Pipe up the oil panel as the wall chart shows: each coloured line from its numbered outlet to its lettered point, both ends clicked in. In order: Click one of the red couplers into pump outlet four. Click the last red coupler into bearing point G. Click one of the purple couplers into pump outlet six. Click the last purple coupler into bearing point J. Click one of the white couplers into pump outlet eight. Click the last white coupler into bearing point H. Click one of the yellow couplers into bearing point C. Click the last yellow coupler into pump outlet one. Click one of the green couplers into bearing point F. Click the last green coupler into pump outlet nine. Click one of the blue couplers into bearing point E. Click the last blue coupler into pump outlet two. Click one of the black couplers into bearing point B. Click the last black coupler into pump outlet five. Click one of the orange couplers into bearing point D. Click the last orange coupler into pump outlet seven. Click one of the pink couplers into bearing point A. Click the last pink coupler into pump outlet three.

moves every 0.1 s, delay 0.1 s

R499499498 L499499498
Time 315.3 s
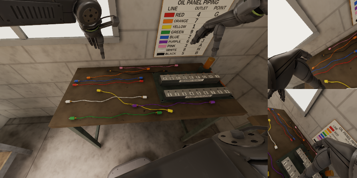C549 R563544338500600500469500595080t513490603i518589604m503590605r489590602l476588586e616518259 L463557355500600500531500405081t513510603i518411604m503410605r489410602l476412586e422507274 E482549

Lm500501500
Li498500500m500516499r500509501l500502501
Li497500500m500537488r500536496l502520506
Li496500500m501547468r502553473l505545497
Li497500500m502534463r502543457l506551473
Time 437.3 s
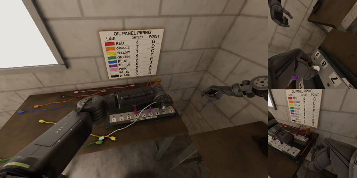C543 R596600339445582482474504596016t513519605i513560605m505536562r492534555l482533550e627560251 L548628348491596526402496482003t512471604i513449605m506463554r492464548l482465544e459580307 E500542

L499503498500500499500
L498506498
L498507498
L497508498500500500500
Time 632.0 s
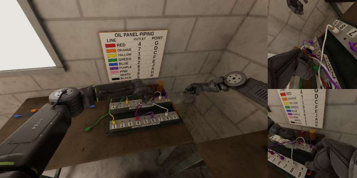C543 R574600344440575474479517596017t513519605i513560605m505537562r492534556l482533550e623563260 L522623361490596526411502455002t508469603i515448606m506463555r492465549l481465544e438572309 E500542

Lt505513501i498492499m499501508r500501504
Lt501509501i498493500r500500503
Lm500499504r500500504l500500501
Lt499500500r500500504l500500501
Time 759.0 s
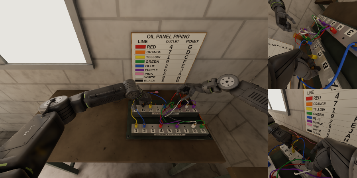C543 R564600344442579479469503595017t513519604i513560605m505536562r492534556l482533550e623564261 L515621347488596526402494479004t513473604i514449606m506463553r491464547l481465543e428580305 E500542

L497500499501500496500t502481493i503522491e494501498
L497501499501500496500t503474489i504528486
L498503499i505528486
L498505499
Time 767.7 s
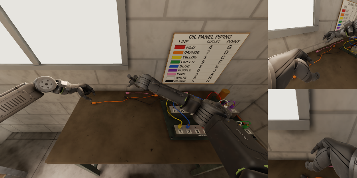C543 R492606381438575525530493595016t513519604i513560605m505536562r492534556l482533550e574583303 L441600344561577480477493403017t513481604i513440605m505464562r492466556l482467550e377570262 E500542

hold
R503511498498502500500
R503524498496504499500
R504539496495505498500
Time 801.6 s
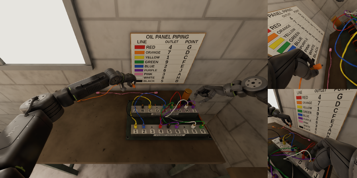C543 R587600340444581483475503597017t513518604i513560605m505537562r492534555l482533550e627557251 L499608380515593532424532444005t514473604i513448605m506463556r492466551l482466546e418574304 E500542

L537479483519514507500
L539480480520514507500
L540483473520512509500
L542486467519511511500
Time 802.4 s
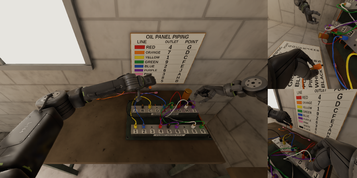C543 R587600340444581483475503597017t513518604i513560605m505537562r492534555l482533550e627557251 L525598364507576565405526480005t514473604i513448605m506463556r492466551l482466546e429574307 E500542

L524530452508498517500t500495499
L518538463505498514500t500494498i501507498r500499499
L511539476503498509500t500493498m500500499l500500499
L505535486502499505500t500492498i501508498m500499498r500499498
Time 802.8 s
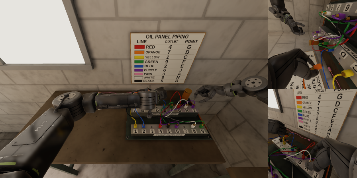C542 R587600340444581483475503597017t513518604i513560605m505537562r492534555l482533550e627557251 L535608347490568573402507481005t514473604i513448605m506463556r492465550l482466546e442579308 E500542

L501527493t500491498i501508498m500500498l500499498e507512496
L499519497500500501500t500494499i501505499m500500498
L499511498t500496499i500504499m500500501l501500500
L500505498r500501501l500501501
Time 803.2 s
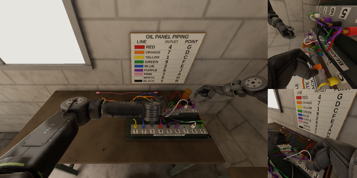C542 R587600340444581483475503597017t513518604i513560605m505537562r492534555l482533550e627557251 L535616345488566574402504480005t514472605i513448605m506463554r492464549l482465544e443583307 E500542

Lm500500502l500501502
Lr500500502
hold
hold
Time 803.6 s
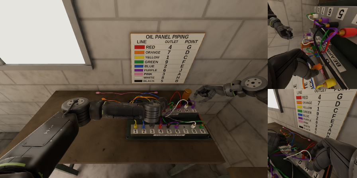C542 R587600340444581483475503597017t513518604i513560605m505537562r492534555l482533550e627557251 L536618345487566574402504480005t514473605i513448605m506463556r492465551l482466546e444583307 E500542

hold
L500503501502500503500
L501506503503500506500
L501508503
L501507502
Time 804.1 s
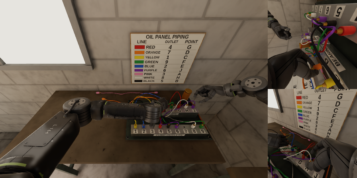C542 R587600340444581483475503597017t513518604i513560605m505537562r492534555l482533550e627557251 L536619346485564575402499480005t514473605i513448605m506463556r492465551l482466546e445583307 E500542

L499506500
L499504499499500500500
L499501499493500499500
L499500500487500498500
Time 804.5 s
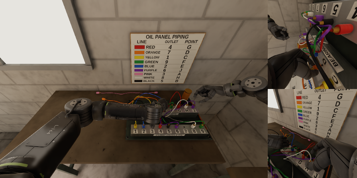C542 R587600340444581483475503597017t513518604i513560605m505537562r492534555l482533550e627557251 L536621346484565574402499480005t513473605i513448605m506463556r492465551l482466546e446584307 E500542

L499498502483500497500
L498498502481499496500
L498498502480499495500
L498498501480499495500
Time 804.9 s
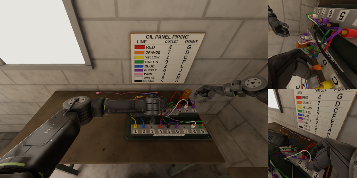C542 R587600340444581483475503597017t513518604i513560605m505537562r492534555l482533550e627557251 L536621346486580559402498480005t513473605i513448605m506463556r492465551l482466546e445581307 E500542

L498498501480500496500
L498498501480500496500t502495499i501505499r500500499
L499498502480500496500
L499498502481500495500e503494502
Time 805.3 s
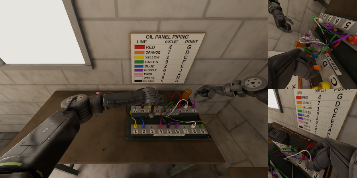C542 R587600340444581483475503597017t513518604i513560605m505537562r492534555l482533550e627557251 L536621346490592539402498480005t514473605i513448605m506463556r492465550l482466546e445580308 E500542

L499498501486500497500t500494498i501506498
hold
hold
hold
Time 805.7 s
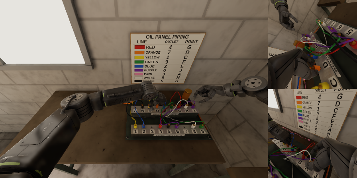C543 R587600340444581483475503597017t513518604i513560605m505537562r492534555l482533550e627557251 L536621346493596527402498480005t513473604i513448605m506463556r492465550l482466546e445578308 E500542

hold
hold
hold
Lt500490497i501510497m500500499l500499499
L500500499t501489497m500500498r500500498l500499498
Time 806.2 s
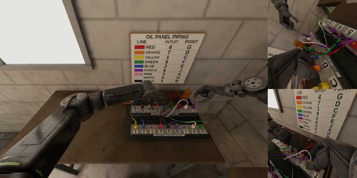C543 R587600340444581483475503597017t513518604i513560605m505537562r492534555l482533550e627557251 L536621346493596527402498480005t513473604i513448605m506463556r492465550l482466546e445578308 E500542

L500501499500500501500
L500502498m500499498
L499504498r499499499l500500499
L498505498t502488496i502511496
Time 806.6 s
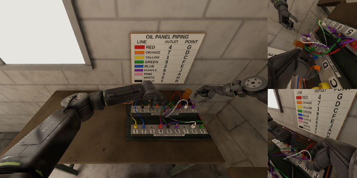C542 R587600340444581483475503597017t513518604i513560605m505537562r492534555l482533550e627557251 L536621346492596527402497480005t512472604i513449605m506462554r492465548l482465544e446578308 E500542

L497506498t502486496i502513496
L497507498t503484495i503515495r500500499
Lt503482493i503517493
Lt503480492i503520492
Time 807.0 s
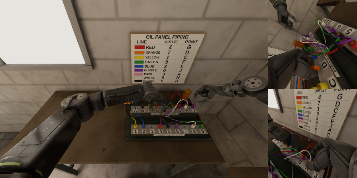C542 R587600340444581483475503597017t513518604i513560605m505537562r492534555l482533550e627557251 L536622346492596527402497480004t512472604i513449605m506462553r491464547l481465543e446579308 E500542

Lt504478491i504522491
hold
hold
hold
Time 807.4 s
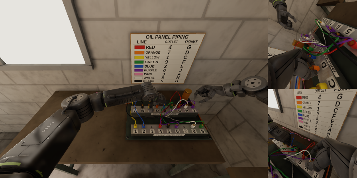C542 R587600340444581483475503597017t513518604i513560605m505537562r492534555l482533550e627557252 L536623346492596527402498480003t510471604i513449605m506462553r491464547l481465543e446579308 E500542

L497507500t506469485i506530484
L497510500t507466481i507533480
L496512500t508465481i508534480
L495514500
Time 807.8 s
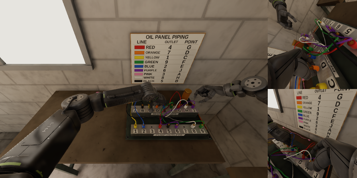C542 R587600340444581483475503597017t513518604i513560605m505537562r492534555l482533550e627557252 L536623347492596527402498480002t508470603i513449605m506462553r491464547l481465543e446579309 E500542

L494514500t509466481i507534479
L494513501
hold
hold
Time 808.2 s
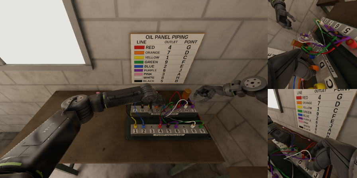C542 R587600340444581483475503597017t513518604i513560605m505537562r492534555l482533550e626557252 L536625347493596528402498481002t507469603i513448605m506462553r491464547l481465543e445580308 E500542

hold
L496505501
L497500500
L498497500
L498496499
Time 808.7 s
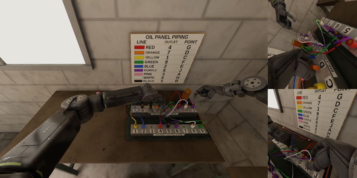C542 R587600340444581483475503597017t513518604i513560605m505537562r492534555l482533550e626557252 L536624346492596527402498480002t508469603i514448605m506462553r491464547l481465543e445580308 E500542

L498496499
hold
hold
Lt508469484i506532482r500500501
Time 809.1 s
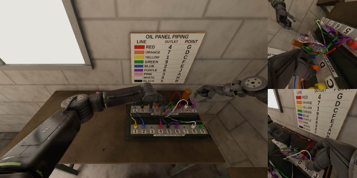C543 R587600340444581483475503597017t513518604i513560605m505537562r492534555l482533550e626557251 L536624346492596527402497480002t508470603i514448605m506462553r491464547l481465543e445580308 E500542

Lt506485494i502518493m500501504r500501503l501500501
L497496499t505504500i500499499m500502507r500502507l501501505
Lt504511501i499492500m499501507r500501505l501502506
Lt504512501i500492500m499500506
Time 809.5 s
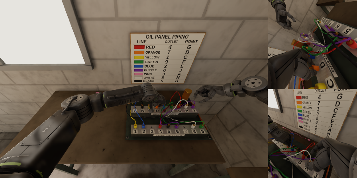C543 R587600340444581483475503597017t513518604i513560605m505537562r492534555l482533550e627557251 L536623346492596527402497480005t511472604i513446605m506464558r491466552l482466546e445579308 E500542

Lt501509501i500493500m499499505r500500503l500500503
Lt500503500i500498500r500500503l500500501
Lm500499503r500500502l500500501
R492500501502501500500 L500495498499499500500i500502500
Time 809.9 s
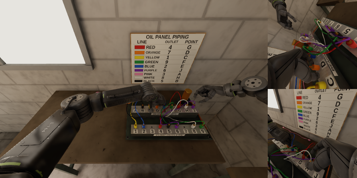C542 R587600340444581483475503597017t513518604i513560605m505537562r492534555l482533550e627557251 L536623346492596527402497480018t513482604i513439605m505463563r491466555l482467550e445579308 E500542

R477500505506502499500 L499485496498498499500m500500502r500501500
R459500511511502498500 L494472494496496498500i500501500
R442500516515501496500 L484461493493492496500m501500500
R431500520516500495500 L469456495488488492500m500500499
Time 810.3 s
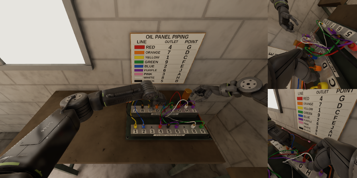C542 R581600342445582488477498597017t513518604i513560605m505537562r492534555l482533550e626557252 L535619345492597525402498478017t513481604i513440605m505463564r491466556l482467550e444578308 E500542

R424500522516500494500 L453459498483484487500m500500498e453492496
R421499523515501495500 L438467501480481483500
R420499523513502497500 L428477504478479481500
R421498523510503500500e472499553 L422484504479479481500
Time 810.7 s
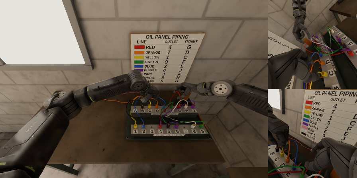C543 R555601351451587505477482596017t513518604i513560605m505537562r492534555l482533550e622557266 L520605344504600505409506459017t513481604i513440605m505463563r491467556l482467550e425576306 E500542

R422498523508504503500 L419488504480478481500
R423498524505506506500 L418490503482478483500
R423498525502508509500 L418490502482478486500
R424498526500510511500 L418490501483478489500e445494458
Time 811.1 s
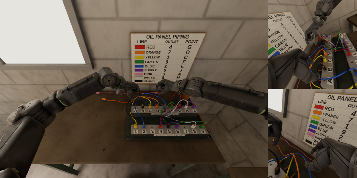C543 R530601359449585514482474595017t513518604i513560605m505537562r492534555l482533550e611561284 L495600345526596487424512436017t513481604i513440605m505463563r491467556l482467550e403579293 E500542

R425498527499512514500 L418490499483477491500
R427501526499513516500e444535539 L418490498483476492500
R429505525499513517500e439540533 L418491497483476493500
R438512521501513515500e443543523 L420493497483475493500
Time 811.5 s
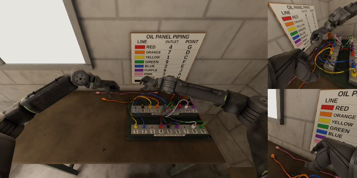C543 R505600368438576519497474596017t513519604i513560605m505537562r492534555l482533550e594571297 L468597345541588478445505417017t513481604i513440605m505463563r491467556l482467550e387575278 E500542

R453519516502512513500 L423497496483475492500
R471520509503510509500 L433505496485476492500
R487514505 L449513496489479491500
L467516497493485493500
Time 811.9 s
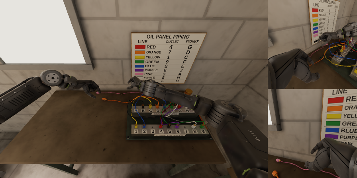C543 R489605374432567528512473595017t513519604i513560605m505537562r492534555l482533550e581584300 L444596344556579477470493405017t513481604i513440605m505463563r491467556l482467550e378571264 E500542

R500502500 L484511498496491496500
L494505499
hold
hold
